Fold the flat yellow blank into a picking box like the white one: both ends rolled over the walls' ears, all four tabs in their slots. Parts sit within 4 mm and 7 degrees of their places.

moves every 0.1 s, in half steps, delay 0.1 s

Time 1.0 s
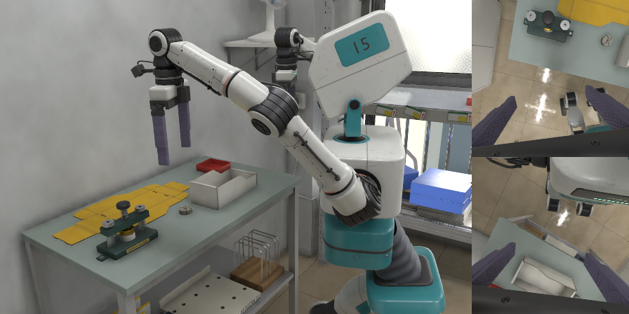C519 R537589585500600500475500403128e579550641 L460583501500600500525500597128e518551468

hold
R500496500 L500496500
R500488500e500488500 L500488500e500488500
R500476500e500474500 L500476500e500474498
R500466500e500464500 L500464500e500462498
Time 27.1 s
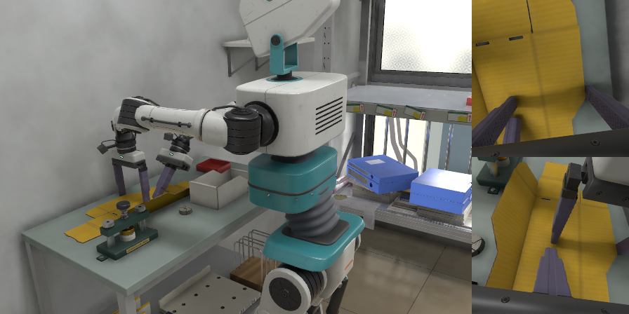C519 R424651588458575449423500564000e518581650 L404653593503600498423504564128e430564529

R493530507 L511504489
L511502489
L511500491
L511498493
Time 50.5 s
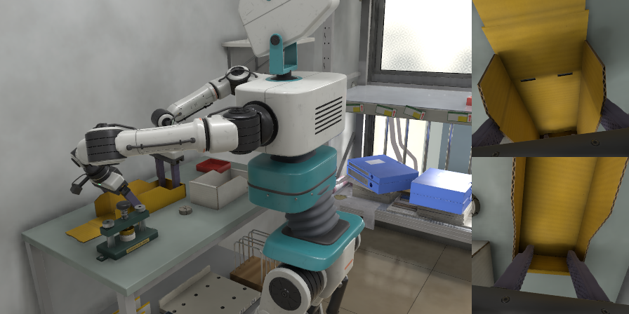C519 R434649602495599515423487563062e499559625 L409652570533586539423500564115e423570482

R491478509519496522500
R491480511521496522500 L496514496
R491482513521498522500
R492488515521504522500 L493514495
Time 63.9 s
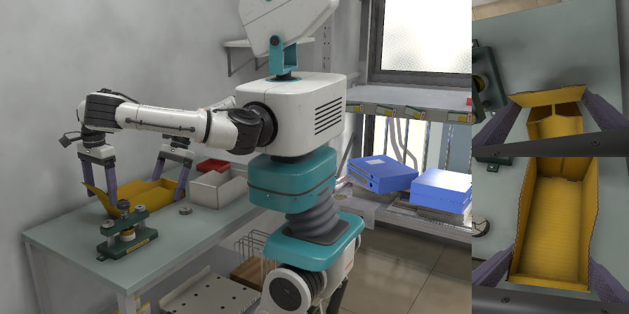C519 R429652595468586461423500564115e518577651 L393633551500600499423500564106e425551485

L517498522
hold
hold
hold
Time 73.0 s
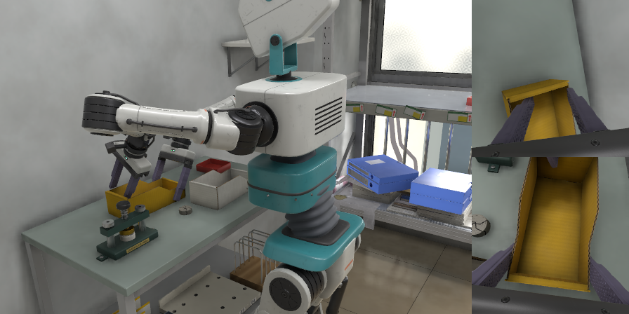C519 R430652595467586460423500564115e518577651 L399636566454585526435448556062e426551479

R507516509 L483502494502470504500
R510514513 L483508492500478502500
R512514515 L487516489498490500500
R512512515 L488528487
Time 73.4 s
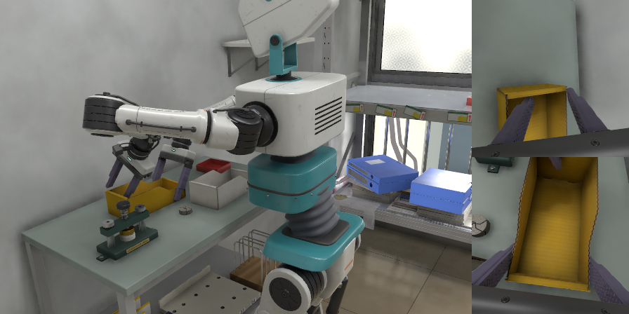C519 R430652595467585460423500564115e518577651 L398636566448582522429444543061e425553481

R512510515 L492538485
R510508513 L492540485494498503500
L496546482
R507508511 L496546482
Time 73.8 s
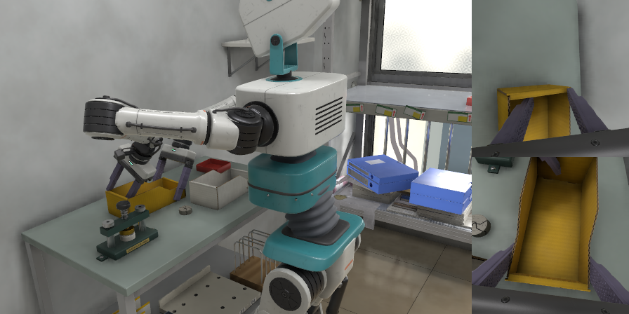C519 R430652595466585460424500564115e519577652 L398639566446581523431441542063e424555482

L498542484
R503508508 L497524490e499494512
R500508504 L498506496e502482514
R498506502 L500492500e501484510
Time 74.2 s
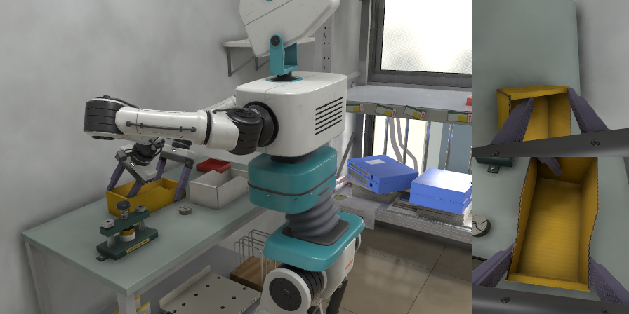C519 R430652595467585460423500564115e519577652 L398639566445580522431441542063e424555483

R498506500 L503482506
R500506498 L503484506
hold
hold
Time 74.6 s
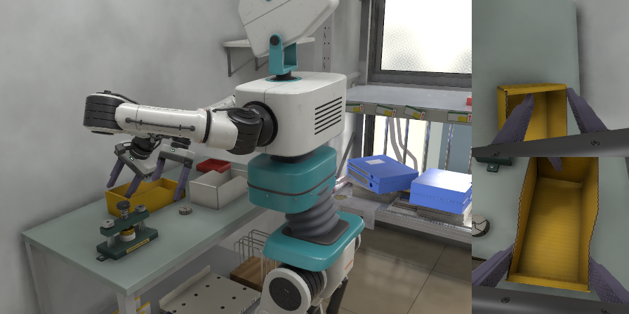C519 R429652595468586461423500564115e518576651 L398636567447583520429444543062e424552484

hold
R500500500500500500500
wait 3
R500500500500500500513 L500482500
L500462500
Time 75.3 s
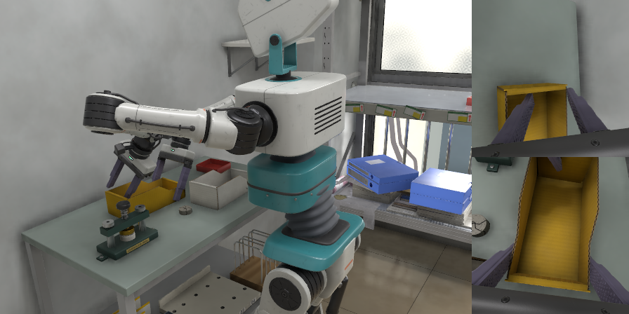C519 R429652595468586461423500564115e518576651 L398636567447583519429445543062e424552484

L500448496500500498500
L499442488499502494500
L498450478498506486500
R500496500 L495462472498510482500
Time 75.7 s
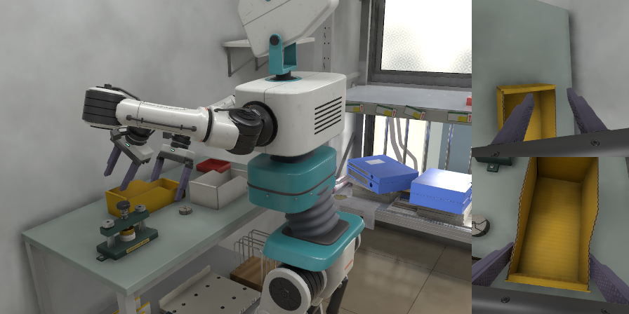C519 R429652595468586461423500564128e518576651 L398624565450584520428447544062e426548480

R505476506506500495500 L492470469498512480500
R509452511511500491500 L494472468498512478500
R516428516515500488500 L494472468498512478500
R521414524517500486500 L494470468498512480500
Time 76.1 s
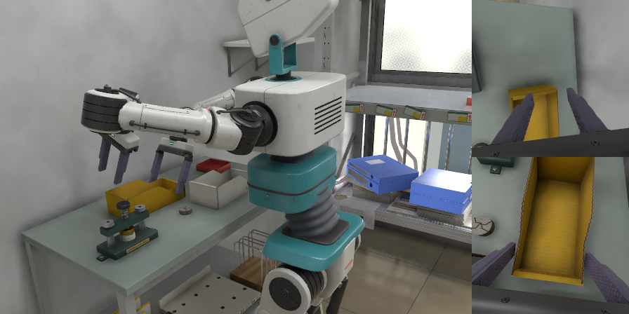C519 R431645597472590466423500564128e517572651 L397617558467592522425460552062e429547470

R526412533513500488500 L495472470498510482500
R530416537511500491500 L495476472498510482500
R535418540509500491500 L496480478496508486500
R533420541509500491500 L498486484497506490500
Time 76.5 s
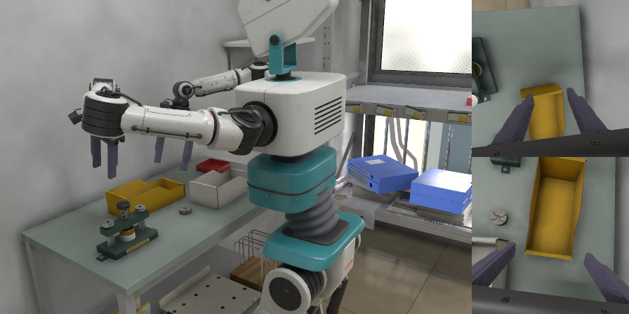C519 R437625604479595475423500564128e519558652 L395611552482596523424471558062e431548464

R528434533507500493500 L499492492499502494500
R521452524506500495500
R512474513
hold
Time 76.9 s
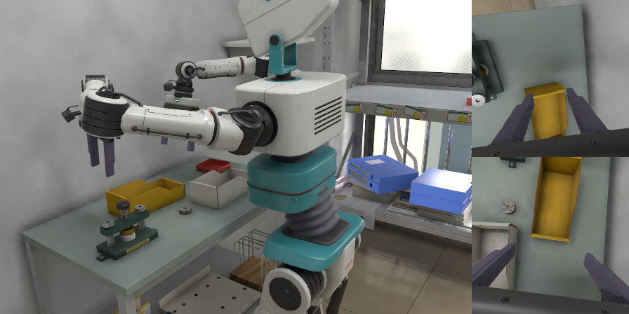C519 R443612611482596480423499564128e523550653 L395609550486596523424474560062e431548464

R500502500500500498500
R498502500
hold
hold
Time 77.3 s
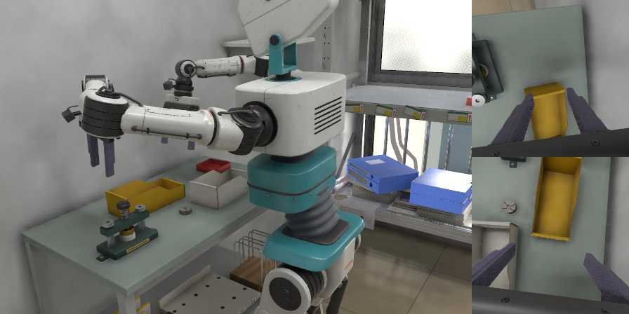C519 R443612611483597480423500564128e523549653 L395609550486596523424474560062e431548464

hold
hold
R500500500
hold
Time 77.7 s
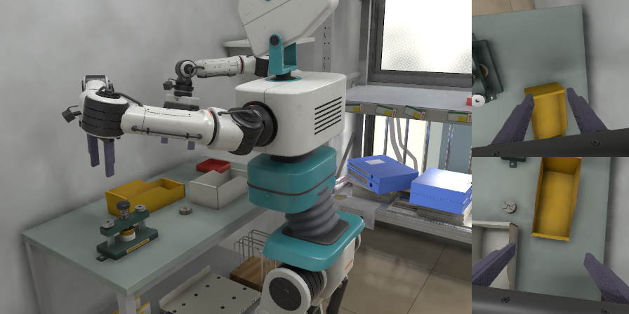C519 R443612611483597480423500564128e523549653 L395609550486596523424474560062e431548464

hold
hold
hold
hold
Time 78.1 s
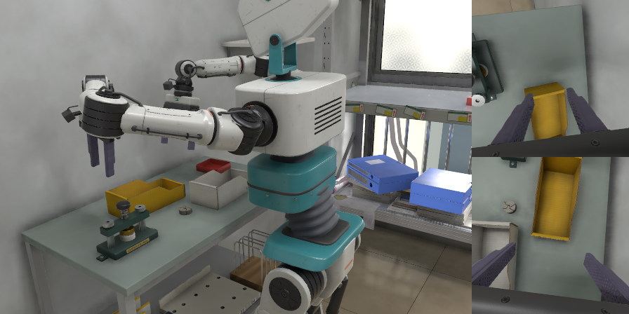C519 R443612611483597480423500564128e523549653 L395609550486596523424474560062e431548464

done
